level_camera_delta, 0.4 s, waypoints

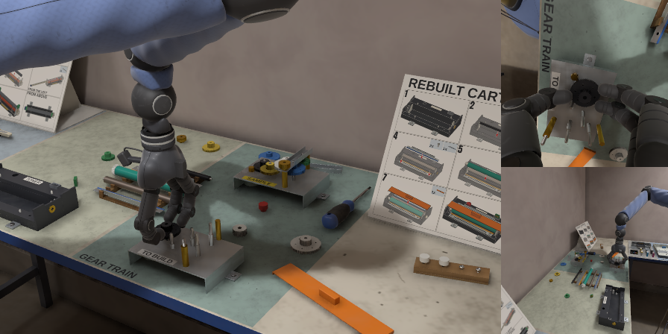R -181 673 1125, 0 100 0, 42 0 91, 37, tips 0 -31 159, 15 30 160, -15 28 160. Base. Camera 727, -2 44 90, 100 4 0

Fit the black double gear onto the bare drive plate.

R500502500500500500485t500509497i500492497m500493497 B500500500
